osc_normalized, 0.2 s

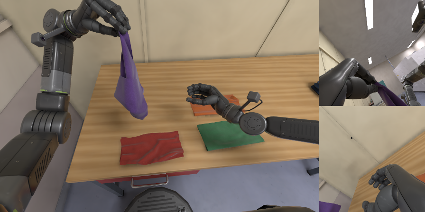R 438 -165 1016, 30 94 -14, 95 -31 0, 40, tips 15 19 124, 21 74 126, 4 74 125, -12 74 121, -28 76 109. L 452 49 1246, -40 -83 -38, 16 34 -93, 0, tips 14 -42 125, 20 -54 127, 5 -44 123, -12 -47 122, -28 -49 109. Base. Head -6 49. Camera 86 -9 1389, 63 -7 -77, -10 -99 0

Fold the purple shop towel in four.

[0.000, 0.000, 0.000, 0.000, 0.000, 0.000, 0.16, 0.000, 0.000, 0.000, 0.000, 0.000, 0.000, 0.000, 0.000, 0.000, 0.000, 0.000, 0.000, 0.000, 0.000, 0.000, -0.040, -0.001, -0.059, 0.000, 0.000, 0.000, 1.00, 0.000, 0.000, 0.000, 0.000, 0.000, 0.000, 0.000, 0.000, 0.000, 0.000, 0.000, 0.000, 0.000, 0.000, 0.000, 0.000, 0.000, 0.000, 0.000, 0.000]
